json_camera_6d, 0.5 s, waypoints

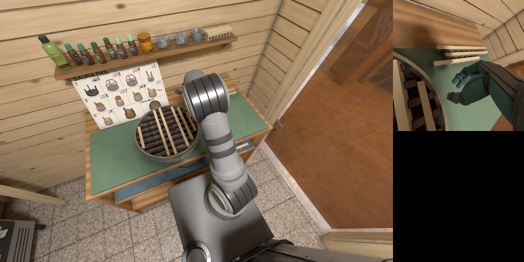R 5 -117 818, -13 68 72, 56 -55 62, 20, tips 13 23 105, 20 56 106, 5 55 105. Base. Head -22 56. Camera 720, 0 -55 -83
{"arm": {"position": [0.005, -0.117, 0.818], "rotation": [-0.816, -0.484, 0.318, 0.565, -0.546, 0.619], "gripper": 0.020, "thumb": [0.013, 0.023, 0.105], "index": [0.020, 0.056, 0.106], "middle": [0.005, 0.055, 0.105]}, "base": [0.000, 0.000, 0.000], "head": [-0.383, 0.983]}

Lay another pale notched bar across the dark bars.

{"arm": {"position": [0.063, -0.179, 0.864], "rotation": [-0.998, 0.047, -0.037, -0.059, -0.811, 0.582], "gripper": 0.020, "thumb": [0.013, 0.023, 0.105], "index": [0.020, 0.056, 0.105], "middle": [0.005, 0.055, 0.105]}, "base": [0.000, -0.001, 0.000], "head": [-0.383, 0.983]}
